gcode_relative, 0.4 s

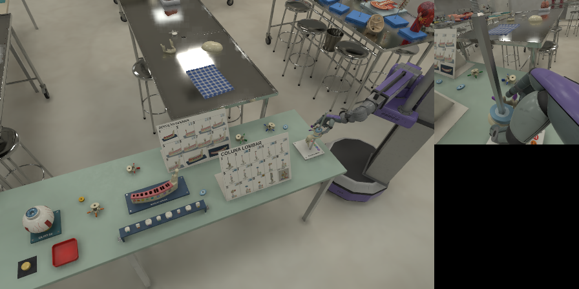R 335 628 202, 25 65 -72, 93 -37 -1, 31, tips 15 14 122, 15 84 123, 7 35 85, -9 31 76, -18 32 69. Base. Camera 198 1932 1390, 36 -54 -76, -81 -58 3

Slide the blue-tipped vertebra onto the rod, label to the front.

G91 G1 X0.3 Y-0.4 Z5.4 A0.0 B0.0 C0.0 S30.0
M100 (index) 0.2 -4.0 0.4
M100 (middle) 0.0 1.1 2.1
M100 (ring) -0.2 -0.3 0.9
